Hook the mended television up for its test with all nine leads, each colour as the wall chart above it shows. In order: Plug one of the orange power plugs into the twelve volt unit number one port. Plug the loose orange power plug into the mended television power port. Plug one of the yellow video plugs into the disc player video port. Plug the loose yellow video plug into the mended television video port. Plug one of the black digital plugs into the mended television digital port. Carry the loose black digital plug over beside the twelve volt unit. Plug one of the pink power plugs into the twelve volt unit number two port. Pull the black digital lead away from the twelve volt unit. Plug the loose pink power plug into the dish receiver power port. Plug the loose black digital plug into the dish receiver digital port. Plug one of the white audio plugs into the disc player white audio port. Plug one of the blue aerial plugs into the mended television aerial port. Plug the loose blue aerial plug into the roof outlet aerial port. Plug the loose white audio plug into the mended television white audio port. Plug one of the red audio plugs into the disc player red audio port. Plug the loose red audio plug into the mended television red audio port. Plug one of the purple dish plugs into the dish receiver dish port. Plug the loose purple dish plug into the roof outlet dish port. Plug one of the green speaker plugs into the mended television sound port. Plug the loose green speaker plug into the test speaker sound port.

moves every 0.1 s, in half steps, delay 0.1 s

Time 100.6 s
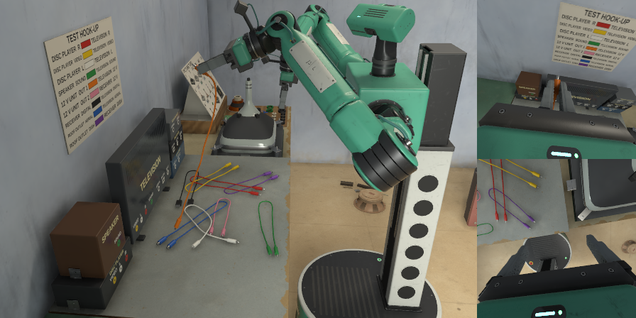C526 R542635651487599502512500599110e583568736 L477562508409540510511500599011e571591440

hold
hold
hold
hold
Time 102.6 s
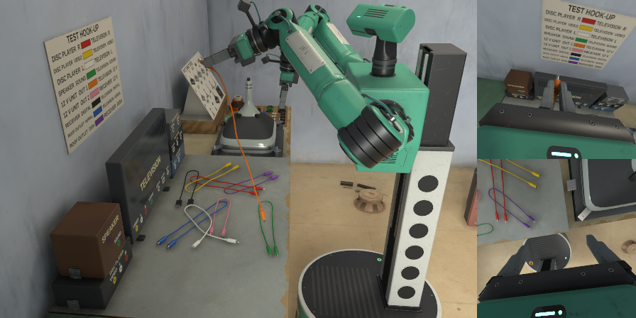C526 R542635651487599502512500599110e583568736 L479564529409540510511500599011e565581446

L517534615499502494500e443446562
L515556607498502491500e445456565
L514576594499500487500e445468563
L512590583498500483500e446480561
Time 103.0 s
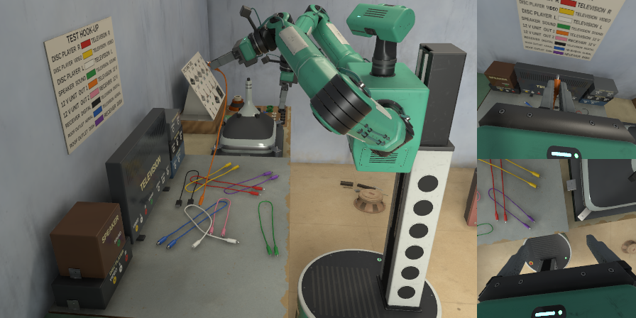C526 R542635651487599502512500599110e583568736 L481571552411544510511500599011e553569459

L512596577498500483500e443486562
L510598577498500483500e442492566
L505596580498502483500e441496574
L500590584498502483500
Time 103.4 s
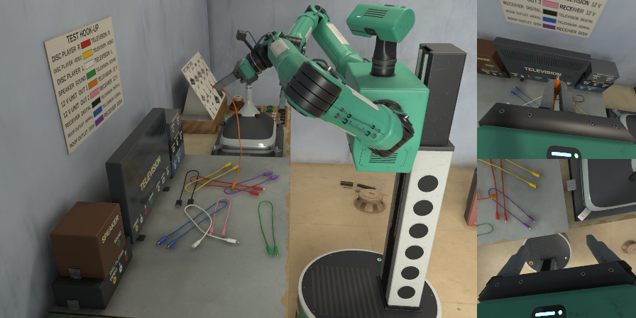C526 R542635651487599502512500599110e583568736 L483595572418556509511501599011e540565473

L484572591499500485500
L470556598500500490500
L457548601500500492500e447508604
L451546599500502492500e454514604
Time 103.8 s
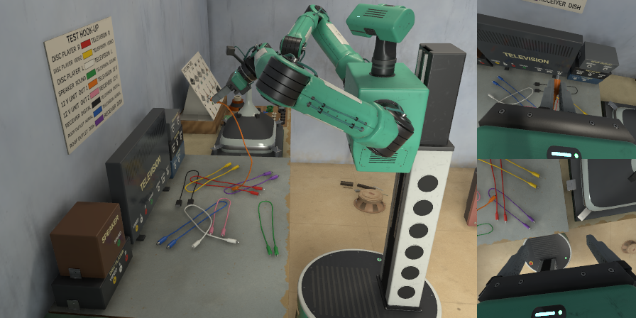C526 R542635651487599502512500599110e583568736 L477611593424564508511500599011e526566493

L451556591499502489500e456528596
L455572582499500487500e458542588
L460586569499500485500e460554579
L465596557499502485500e465560568
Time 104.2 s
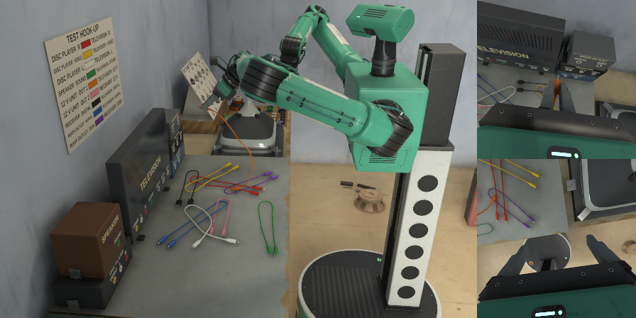C526 R542635651487599502512500599110e583568736 L467625613431572507511500599011e516571515

L472606547498502483500e469564558
L476612537498500481500e473570553
L479616528499500479500e476574546
L480618524499500479500e481574543
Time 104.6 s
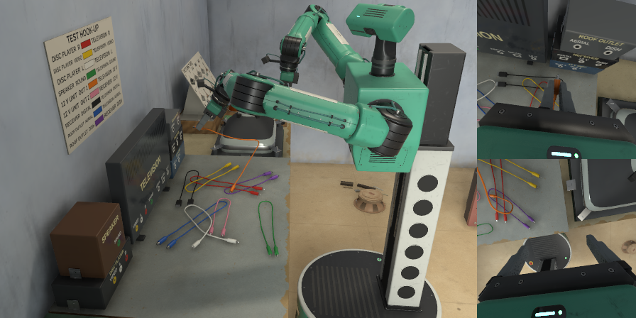C526 R542635651487599502512500599110e583568736 L460650623441581506511500599011e509585529

L479616519498500483500
L476616515499500489500
L464610512
L456598510e497566538
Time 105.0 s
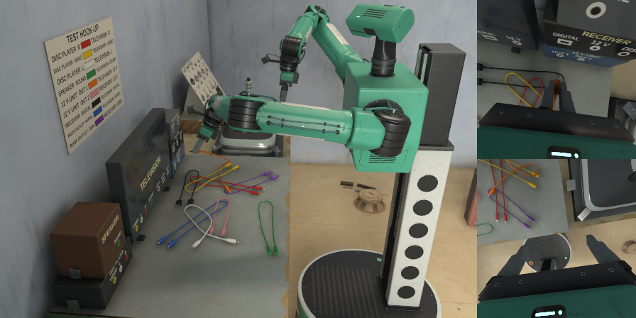C526 R542635651487599502512500599110e583568736 L454676628451587505511501599011e506602538

L461572507
L470542505
L484518500
hold
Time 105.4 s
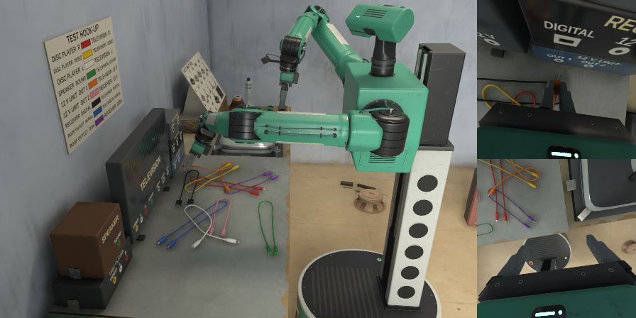C526 R542635652487599502512500599110e583568736 L446691630451587505511501599011e506613544

hold
hold
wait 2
L501498496
L501498494
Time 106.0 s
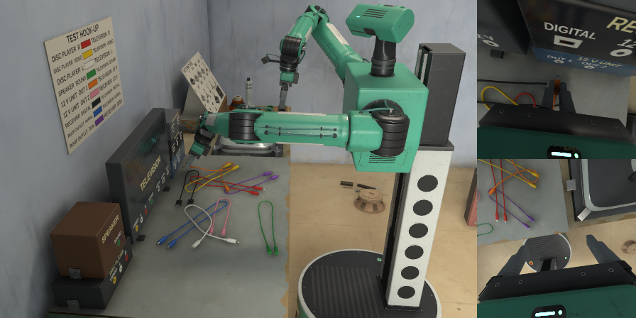C526 R542635651487599502512500599110e583568736 L446691629451587505511501599011e506614544

L503498497500500498500
hold
hold
hold
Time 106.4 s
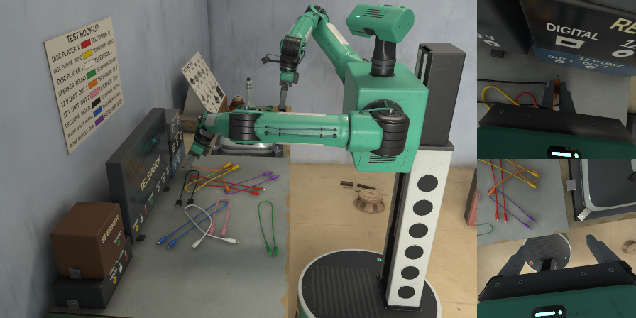C526 R542635651487599502512500599110e583568736 L446691629452587505511500599011e505614544

L486496499
L474496498500500502500
L476496498
L484496500
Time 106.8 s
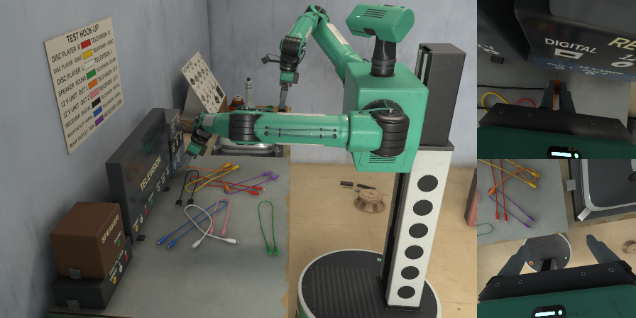C526 R542635651487599502512500599110e583568736 L442691629451587505511501599011e506615545

L488496499
L490498500
L490498500
L490498500
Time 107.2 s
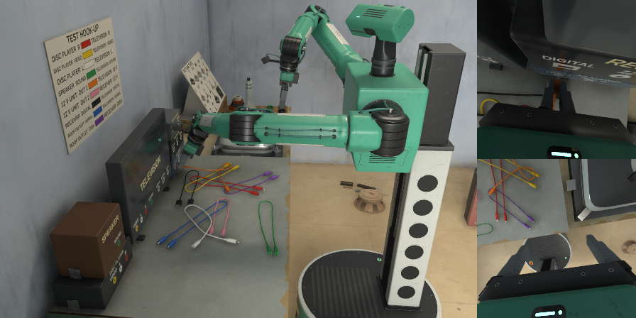C526 R542635651487599502512500599110e583568736 L440691629451587505511501599011e506616547

L492498498
L494498499501500502500
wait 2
L490498498
L486498499
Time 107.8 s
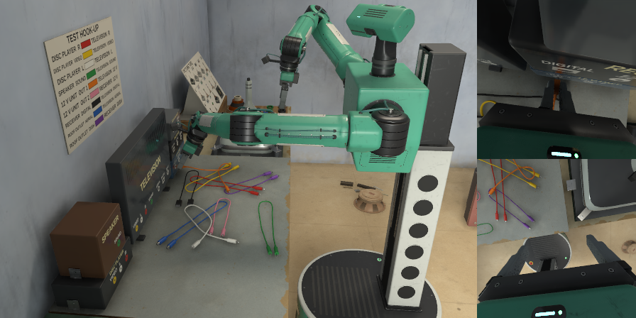C526 R542635651487599502512500599110e583568736 L439691629451587505511501599011e506617547

L484498500
L482498500
hold
hold
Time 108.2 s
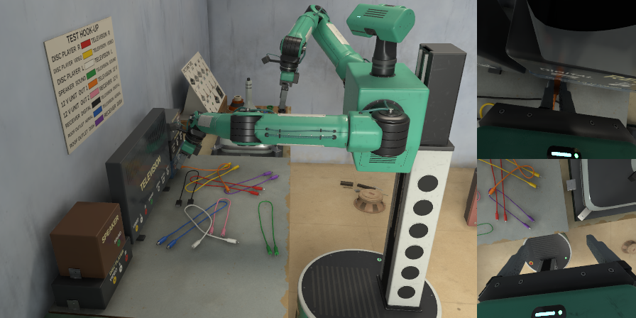C526 R542635651487599502512500599110e583568736 L437691630452587505511501599011e506617548

L495496497
L503496497
Le500492498
hold
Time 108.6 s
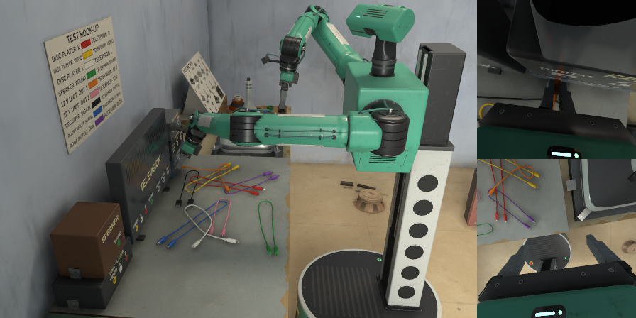C526 R542635652487599502512500599110e583568736 L437691630451587505511501599011e506617548

R505498497500500502500 L503496497
R503498497
R501498496500502500500 L503496497500500500511
R491508485500510500500
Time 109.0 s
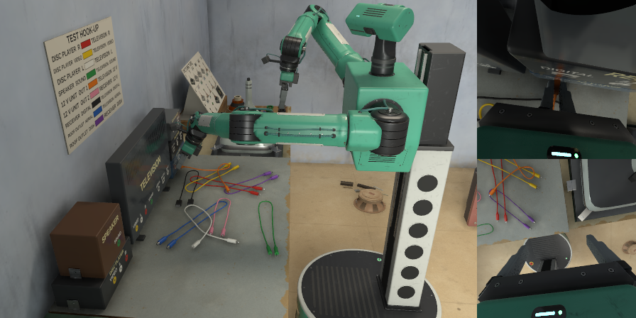C526 R542635652486599501512500599110e583568736 L437691630451587505511500599011e506616548

R480518474501522502500 L505494497
R474520471501540504500 L516478494
R475520469501554504500e455468450 L531458483
R475520469501560504500e455464441 L547448460500500498500
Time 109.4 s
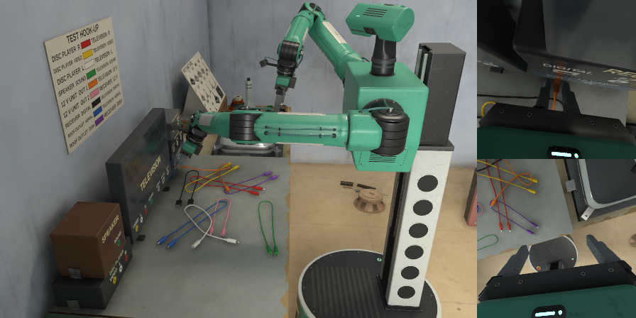C526 R538638647485599505529500596110e576564730 L439689629451587505511500599022e506615546

R475518469502560507495e451466439 L559448438499500494500
R475520469503562505500e450470436 L561452427500500492500
R475522469503562505488e450474434 L562456423500500492500
R474522471503562505500e453480433 L561458420498500491500
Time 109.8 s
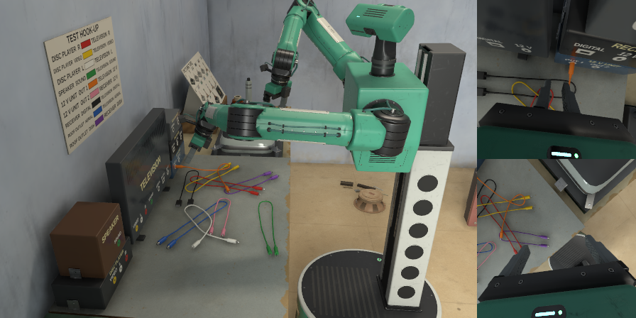C526 R532643641486598514569500572105e566556716 L451678618453588505511500599022e505605530

R476520471503562503492e455484433 L561460418498500491500
R476520471503560503500e457488434 L561462418498500491500
R476520471505560503493e459494434 L561462418498500491500
R476520471504562501500e458500436 L562464416498500491500e528472418
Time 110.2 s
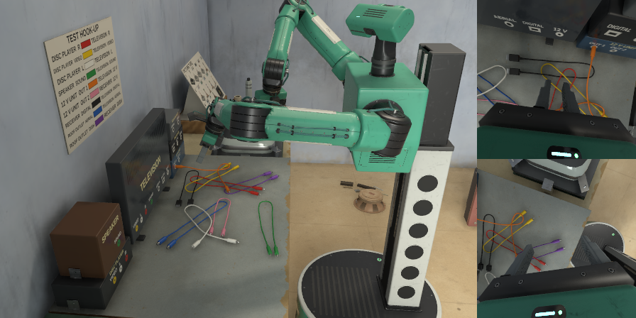C526 R526648635493597522595500533090e557552701 L464669600458591505511500599022e508597510

R476520471504562501493e462504439 L562466416498498491500e533474417
R476520471504560501500e463508441 L561464418498498491500e537480416
R476522471504560499493e464512446 L561466418498500491500e541486417
R476522471504562499500 L560466416498500491500e545488416
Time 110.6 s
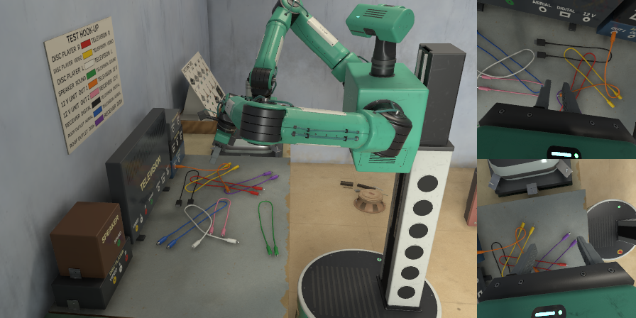C526 R520653628504596527599500486076e549552687 L477662582463593504511500599022e516591492

R476522471504562499493 L560466416498500491500e550494415
R476522473505560497500 L562466416498500491500e556494417
R476520473503560497493 L561466418500500492500e563494421
R476522473502560499500e466542486 L559466418498500491500
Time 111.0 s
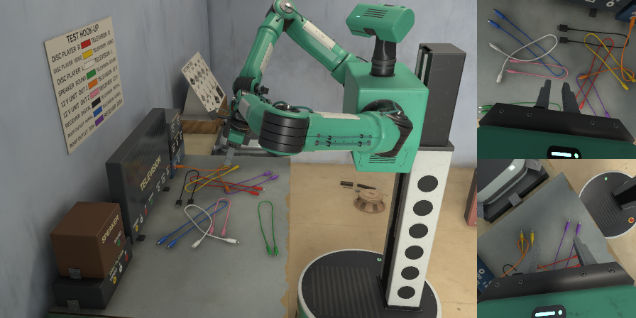C526 R514658622519595526582500442062e542555677 L490655564469595503511500599022e528589473

R476522473503560497493e464552497 L559466418498500491500
R473522475501562496500e466550496 L559468418498500491500
R476522473501562496492e468554504 L560468416498500491500
R476522473501560496500e472552505 L562468416498500491500
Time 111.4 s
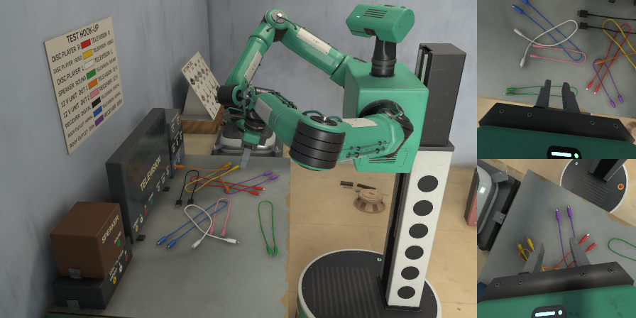C526 R508663616532593516546500411048e535565674 L503648546474597503511500599022e544590456

R475524475499560496493e480540499 L561468418498500491500
R476522473499562496500e484534500 L562466416498500493500
R476522473499562494495e481546512 L560466416498500493500
R476524473497560495500e482546514 L559468418498500491500
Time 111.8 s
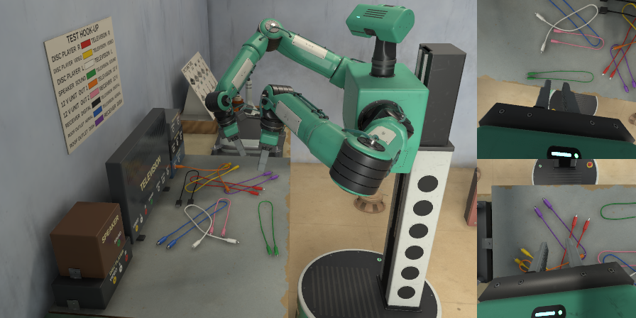C526 R503669609540592500501500400033e530574675 L517641527479598503511500599022e564597441

R475526475497560495500 L556468423498500491500
R476524473497562495500 L548474438498500493500
R476524473497562495500 L536480455499500494500
R477524476495560497500 L518488478
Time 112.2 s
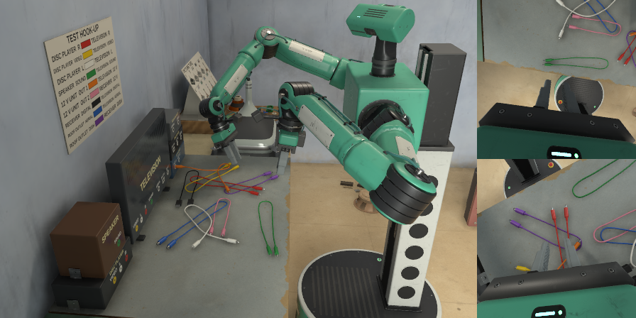C526 R497674603539590480455500411028e528581678 L529635511484599502512500599022e582607434

R477526478495560497500e497528522
R477526478495562497500e497528522
R479526478495558497500
R484520482496546499500
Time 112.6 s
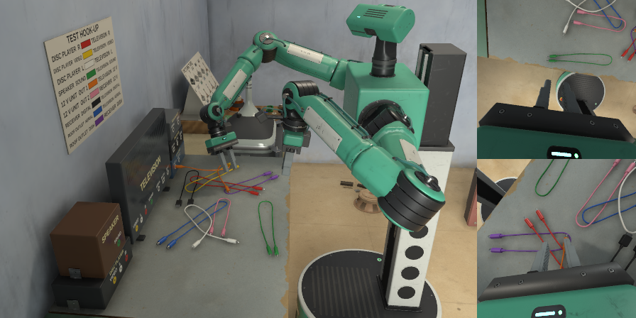C526 R491681597528588461419500441028e527586681 L531634508486599502511500599022e585609433

R491514487496532501500
R497506495498518501500
R500502502
R501498502500500500500
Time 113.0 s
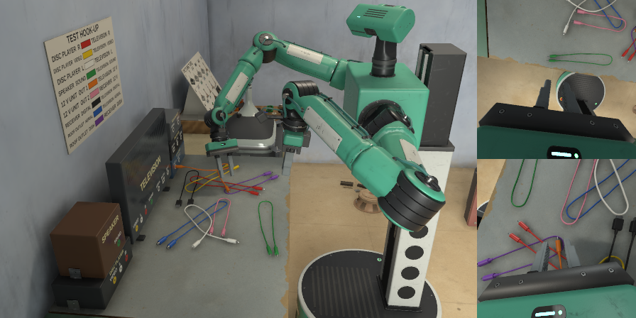C526 R488684594518587453407499464028e527586682 L531634508486599502511500599022e585609433

L502498500
R502502500
R501524502504500501500
R503548503508502502500
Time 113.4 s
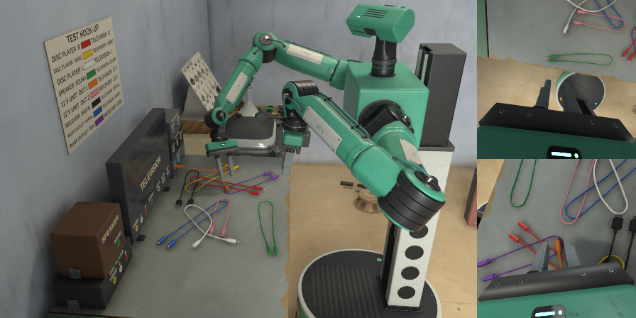C526 R488685594518587453407500464028e527586681 L531634508486599502511500599022e585609433

R503554503e487532486
R501548502504500501500e488544499
R501536502e491538502
R504522501
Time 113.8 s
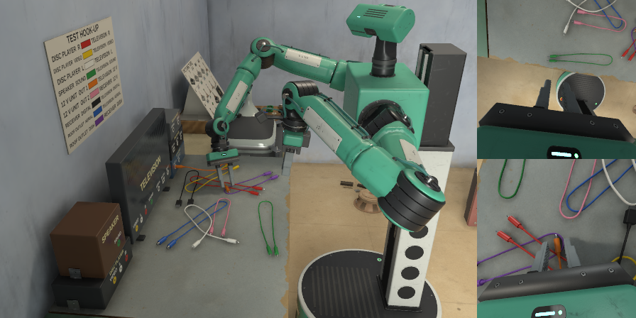C526 R488696594517589457406501465028e525592679 L531634508486599502511500599022e585609433

R504508501
R504508501500500502472
hold
hold
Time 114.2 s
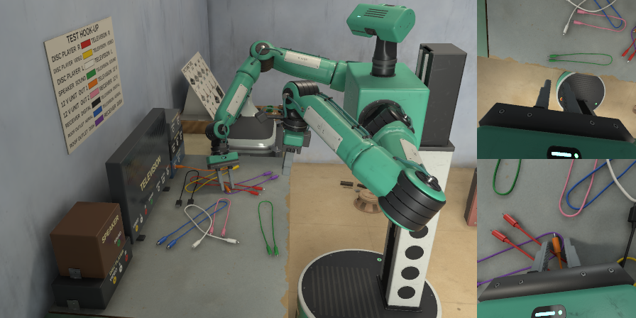C526 R489698594516589457406500465025e524594679 L531634508486599502511500599022e585609433

hold
hold
hold
hold
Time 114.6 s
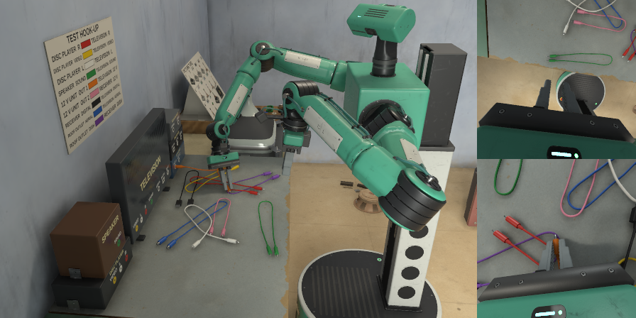C526 R489698594517589457407500464010e524594679 L531634508486599502511500599022e585609433

R501480502
R504456501500494500500
R508448500498470500500
R510454502498448500500
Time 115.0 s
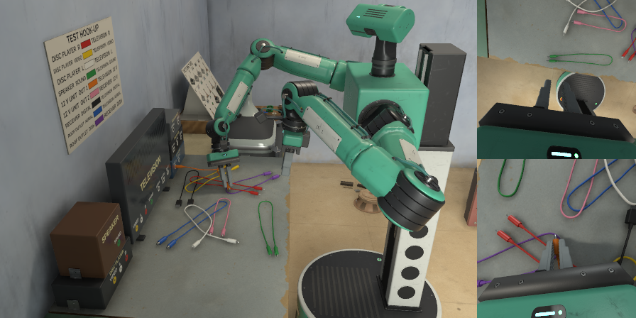C526 R489694594517589458407500463010e525591680 L530634508486599502511500599022e585609433

R509462504499438498500
R506464501499438498500
R501464502499438498500
R499464504499436498500
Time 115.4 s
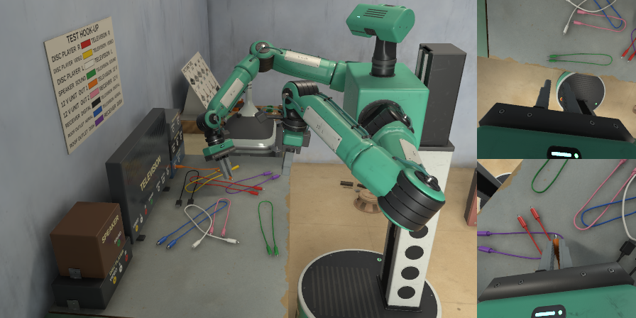C526 R490685595535588467431500427010e524594678 L531634508486599502511500599022e585609433

R497466505499436498500
R495468505499438498500
R490470508499438498500
R484472508500438498500
